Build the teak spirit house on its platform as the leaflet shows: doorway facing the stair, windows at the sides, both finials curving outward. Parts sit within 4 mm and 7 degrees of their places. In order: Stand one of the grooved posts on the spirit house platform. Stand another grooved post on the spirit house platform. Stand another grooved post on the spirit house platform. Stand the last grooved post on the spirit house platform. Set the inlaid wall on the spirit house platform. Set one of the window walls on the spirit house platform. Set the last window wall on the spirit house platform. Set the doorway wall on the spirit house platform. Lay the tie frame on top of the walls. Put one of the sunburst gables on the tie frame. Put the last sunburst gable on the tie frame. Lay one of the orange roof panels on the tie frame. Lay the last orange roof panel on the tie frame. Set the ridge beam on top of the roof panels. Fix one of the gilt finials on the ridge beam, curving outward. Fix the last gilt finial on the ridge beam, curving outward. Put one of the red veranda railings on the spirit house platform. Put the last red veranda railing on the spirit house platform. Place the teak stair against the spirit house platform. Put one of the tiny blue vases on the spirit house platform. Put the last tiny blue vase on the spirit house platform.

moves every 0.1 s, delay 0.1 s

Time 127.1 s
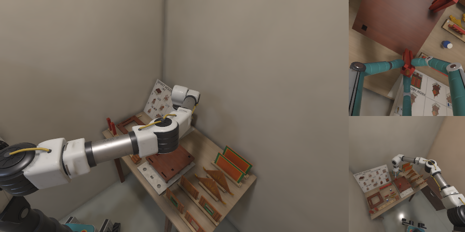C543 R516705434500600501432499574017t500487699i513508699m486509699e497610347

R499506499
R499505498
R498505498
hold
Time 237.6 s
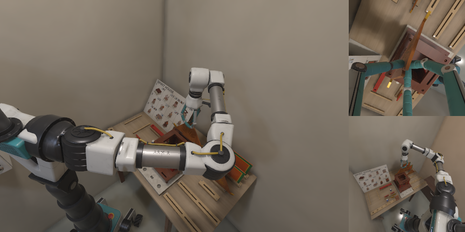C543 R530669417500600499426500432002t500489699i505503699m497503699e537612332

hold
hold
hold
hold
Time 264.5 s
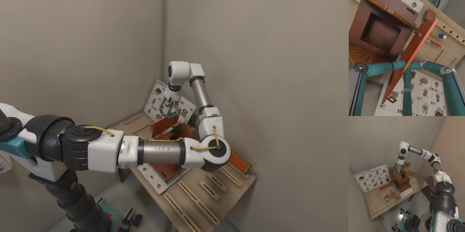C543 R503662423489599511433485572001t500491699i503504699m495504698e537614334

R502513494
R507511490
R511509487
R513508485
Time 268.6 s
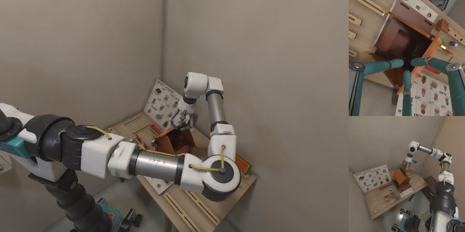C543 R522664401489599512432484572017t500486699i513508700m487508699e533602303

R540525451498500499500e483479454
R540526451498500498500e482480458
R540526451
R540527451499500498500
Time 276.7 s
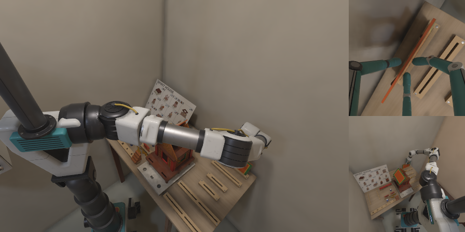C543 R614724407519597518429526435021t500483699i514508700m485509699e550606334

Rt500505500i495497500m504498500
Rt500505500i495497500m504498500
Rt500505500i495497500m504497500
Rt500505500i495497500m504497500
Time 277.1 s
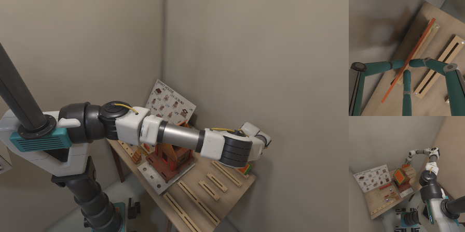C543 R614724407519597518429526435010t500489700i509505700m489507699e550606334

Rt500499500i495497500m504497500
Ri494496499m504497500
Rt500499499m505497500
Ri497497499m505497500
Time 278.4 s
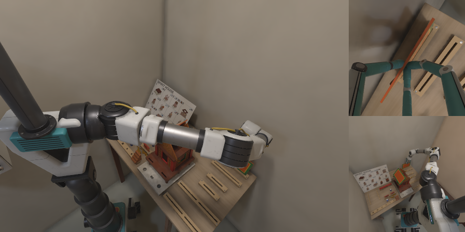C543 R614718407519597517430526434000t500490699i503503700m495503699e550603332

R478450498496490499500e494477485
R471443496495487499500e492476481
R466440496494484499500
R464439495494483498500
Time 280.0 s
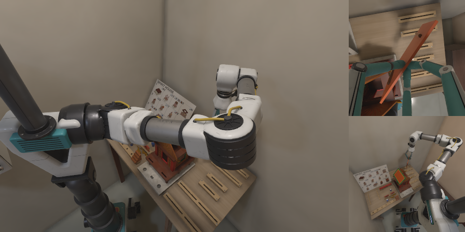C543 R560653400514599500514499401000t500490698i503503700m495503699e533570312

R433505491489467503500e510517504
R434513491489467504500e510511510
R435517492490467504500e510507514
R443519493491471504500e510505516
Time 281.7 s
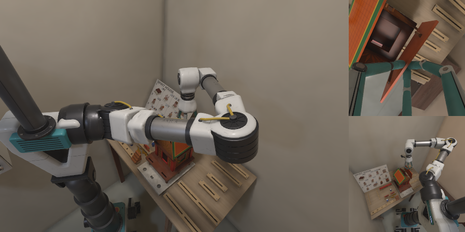C543 R528663396511599487569483429000t500490698i503503700m495503699e539574320

hold
hold
hold
hold
R497503502
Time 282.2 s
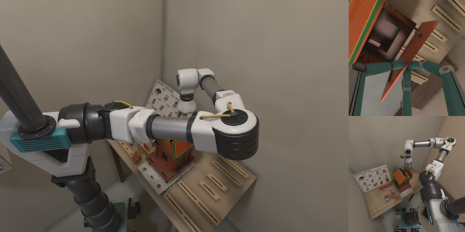C543 R528664396512598486570482431000t500490698i503503700m495503699e540574321

R494507505
R490509509
R487508513
R485506514
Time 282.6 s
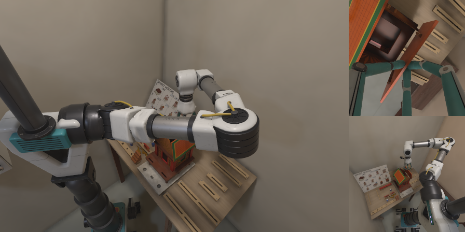C543 R526667398512598486570482431000t500490698i503503700m495503699e542575325

R485506514
R486506512
R487507511500500500500
R489506509
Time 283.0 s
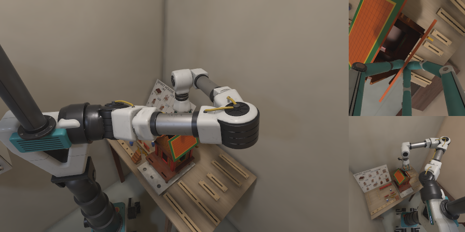C543 R522669402512598486570481431002t500489699i503504700m495503699e545576333

R491506508
R492505507
R493504505
hold
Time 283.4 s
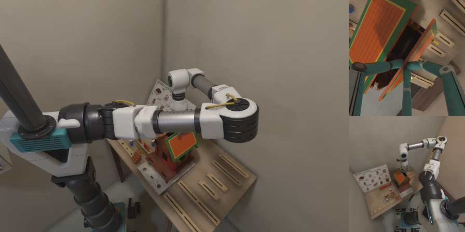C543 R520671405513598486570481431002t500488700i503503699m495503699e547578338

R496501502
hold
hold
hold
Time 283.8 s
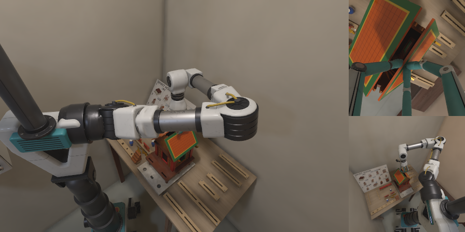C543 R519672406513598486570481431003t500487700i503503699m495503699e547578339

Ri483488492m516491493
Rt500512495i489492494m511494495
Rt500504498i501498498m501500499
Rt500499500i509503500m493504501
Rt500498500i509503501m493504501
Ri509503501m494503501
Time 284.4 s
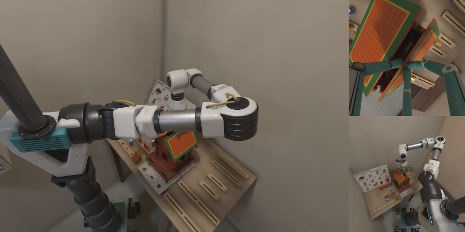C543 R519672406512598486570481431011t500486700i509506699m490506699e547578338

hold
Ri501501500
R499498500
R497494502
R495490503
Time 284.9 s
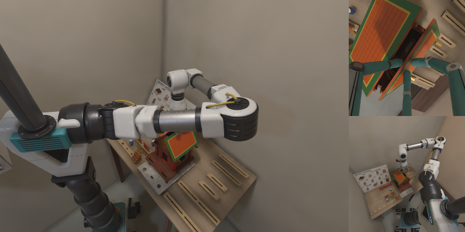C543 R519672406512598486570482431017t500485700i513508699m488507699e547578338

R494485504t500501500e502504502
R494481504
R495479503
R496480501
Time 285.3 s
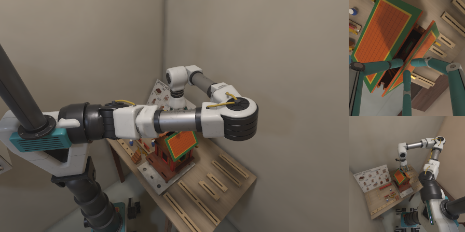C543 R518667407512598486570482431016t500486700i513508699m488507699e547579339

R498486500
hold
hold
hold
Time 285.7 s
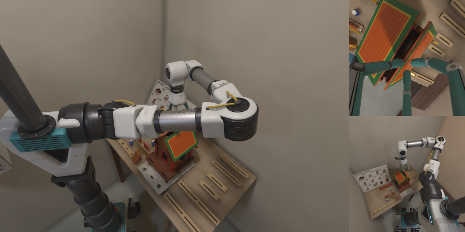C543 R517663408512598486570482431016t500486700i513508699m488507699e547579339

hold
R488495505500494501500t500494500i505502500m495503500
R477494512499487503500t500489500i509505500m490506500
R462502521499477505500t500484500i514508500m486508500
R452514528499470506500
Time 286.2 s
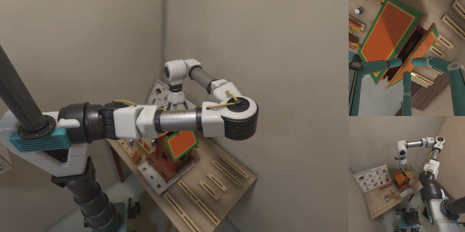C543 R513662410511598487576483437031t500478700i519511699m481511699e549581345

R447524532499466507500
R447530534500464507500
R452534539501463507500
R458536543501462507500
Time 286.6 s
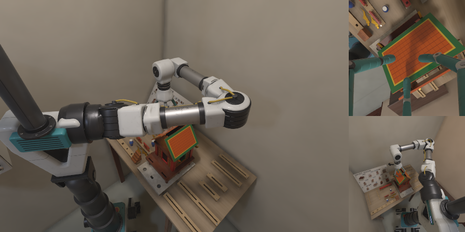C543 R497670422508599490595489471050t500469700i527516699m473516700e552595368

R468537549501461506500
R478537554502460506500
R490536557503461505500
R499536558503463505500
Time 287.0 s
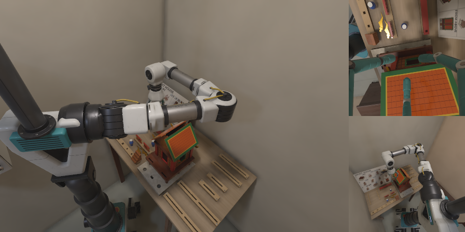C543 R488683439505600494599496515050t500469700i527516699m473516700e549609386

R505539556503466504500
R508543553503468504500
R508550546503472503500
R507556538503477502500
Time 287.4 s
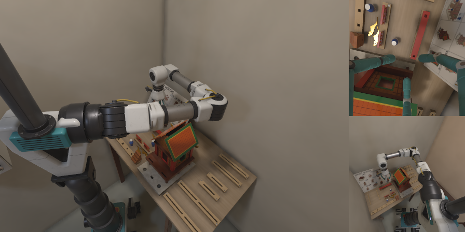C543 R489697458501600497585501552050t500469700i527516699m473516700e546618394

R504562526503484501500
R502567516503490501500e491521510
R500569507
R500567501
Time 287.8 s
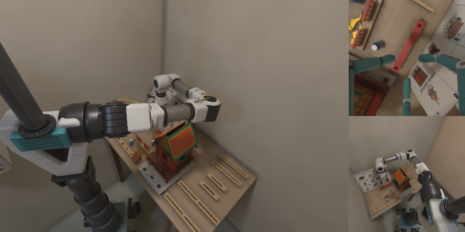C543 R491718468500600499574501567050t500469700i527516699m473516700e542626399

R500558499
R499545498
R499527498
hold
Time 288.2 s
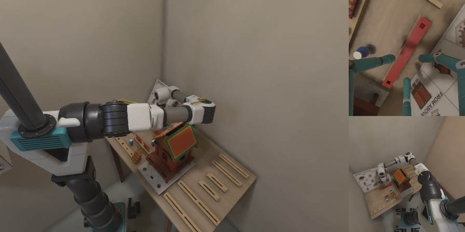C543 R491737468500600499574501568050t500469700i527516699m473516700e540632401

hold
hold
hold
hold
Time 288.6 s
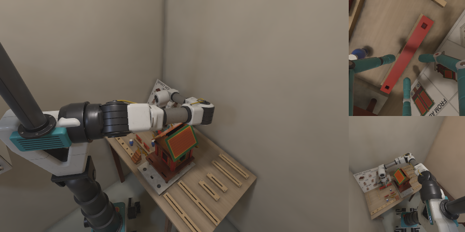C543 R492739468500600500574500567050t500469700i527516699m473516700e540632401

hold
hold
R500498499
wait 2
R500506499
R499514499
R499519499
R499519499
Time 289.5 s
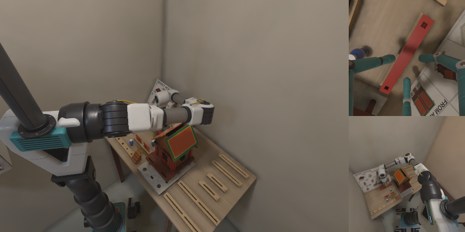C543 R492742468500600500574500567050t500469700i527516699m473516700e539634401

R500512499
R499506498
hold
hold
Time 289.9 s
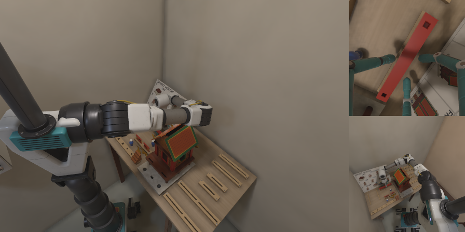C543 R492746468500600500574500567050t500469700i527516699m473516700e538636402

hold
Rt500503500i498499500m502498500
Rt500505500i496498500m504497500
Rt500505500m504497500
Rt500505500i496498500m505498500
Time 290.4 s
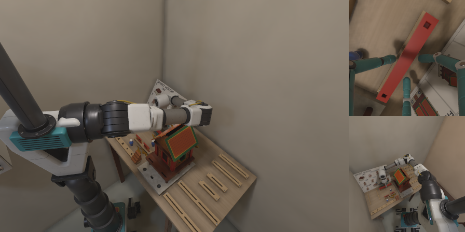C543 R492746468500600500574500567043t500473700i525515699m476514700e538636402

Rt500505500i496498500m504498500
Rt500505500i496498500m504498500
Rt500506500i496498500m504497500
Rt500500499i496497500m504497500
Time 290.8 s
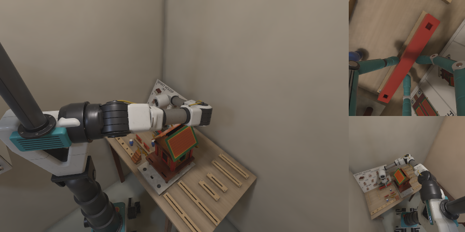C543 R492746468500600500574500567034t500477700i521512699m480512700e538636402

Ri496497500m505497500
Rt500500499i496497500m505496499
Rt500501500i496497500m505496500
Rt500500501i496497500m505496500
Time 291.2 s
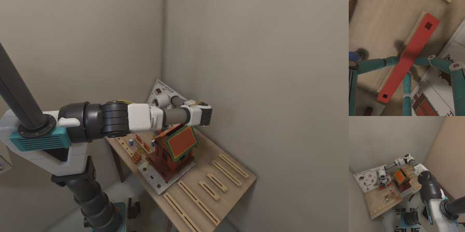C543 R492746468500600500574500567030t500476699i517510700m484510700e538636402

Ri495497500m505496500
Rt500501499i500499499m506496499
Ri501500500m506496499
Rt500502499m506496499
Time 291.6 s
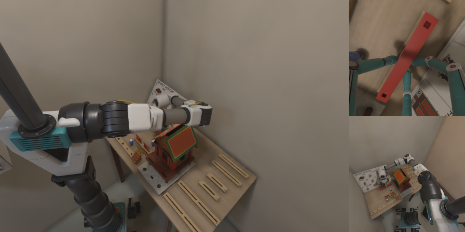C543 R492746468500600500574500567025t500474700i514509700m489508700e538636402

Rt500501500i501500500m505495499
Rm505495499
Rm505495499
Rm505495499
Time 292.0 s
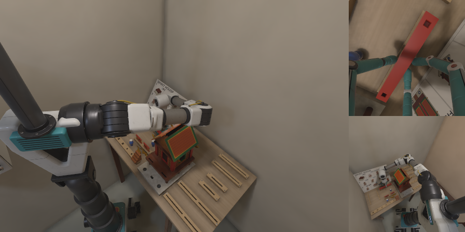C543 R492746468500600500574500567024t500473700i515509699m492507701e538636402

Rm502497499
Rt500507498i493496498m508493496
Rt500513496i486492495m514490493
Rt500516495i483490493m518487491
R499497499i489492495m515487492
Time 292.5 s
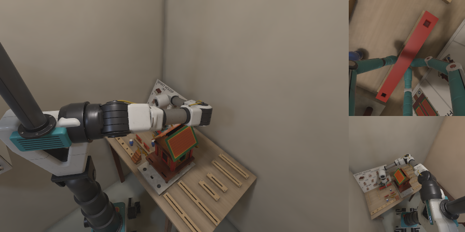C543 R492746468500600500574500567016t500474699i508507698m497506699e538636402

R499491499t500515496i492492496m512486493
R499482499i495492497m509486494
R499476499i496491497m508486494
R499470499
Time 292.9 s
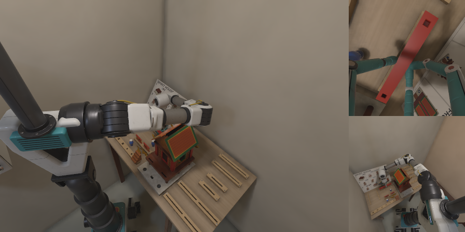C543 R492743468500600500574500567014t500474699i506506697m500506698e539634401

R500461499m506485495
R499450499
R500440499m504484496
R499434499
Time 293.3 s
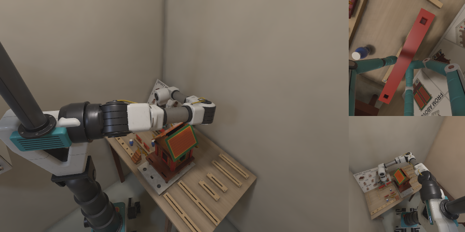C543 R492730468500600500574500567014t500474699i507505697m501505698e542628399

R499431499i496492498m503484496
R499430498
R499430498
R500430497499501499500i497492498m502483496
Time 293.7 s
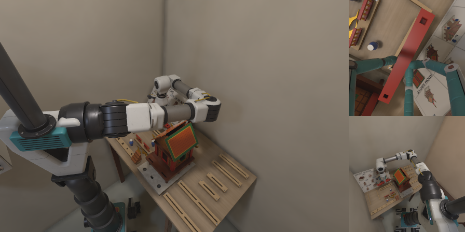C543 R492708468500600500574500567014t500473699i507505697m501505698e544620397

R501430494499503499500
R503431491500507500500
R506433483500512500500i498492498m502484496
R510437474500518500500
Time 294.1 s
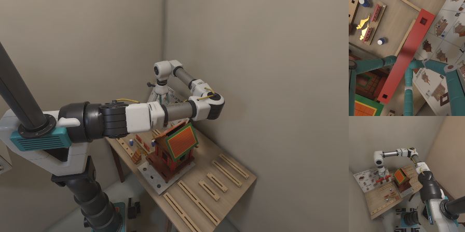C543 R493685467500600500577500564014t500473699i507504697m500504698e546614394

R514444464499526500500
R518451456499532500500t500517495i499491498
R521461449499538500500e516462445
R524469444499541500500e514461435
